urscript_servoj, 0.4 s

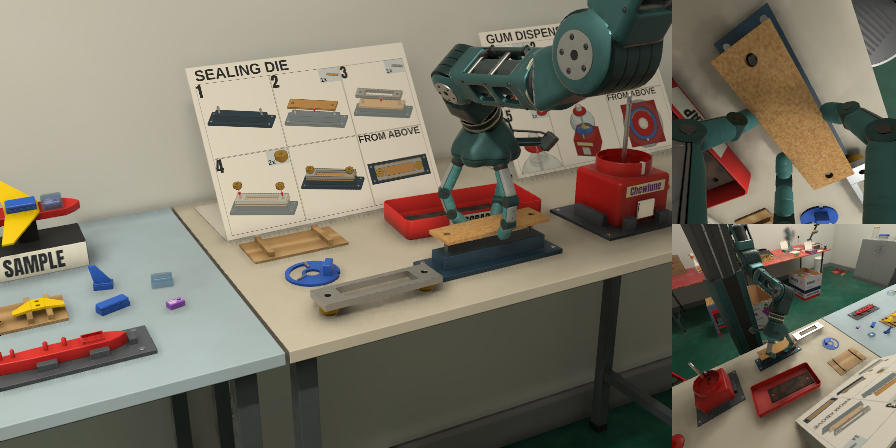R joints 22 19 64 -38 -70 -106, 446 -221 60, -3 1 -100, -4 100 1, 62, tips 0 -37 151, 42 24 153, -29 17 151. Torso joints 835. Base. Camera -125 799 517, 60 -71 -37, -77 -64 -4
servoj([0.3926, 0.3355, 1.1139, -0.6683, -1.2280, -1.8587])
rq_move(148)
set_thumb([0.000, -0.037, 0.151])
set_index([0.042, 0.024, 0.153])
set_middle([-0.029, 0.017, 0.151])
set_torso([0.835])
set_base([0.000, 0.000, 0.0000])

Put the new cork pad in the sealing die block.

servoj([0.3919, 0.3385, 1.0993, -0.6715, -1.2188, -1.8505])
rq_move(176)
set_thumb([0.000, -0.029, 0.149])
set_index([0.018, 0.011, 0.146])
set_middle([-0.019, 0.011, 0.147])
set_base([0.000, 0.000, -0.0001])
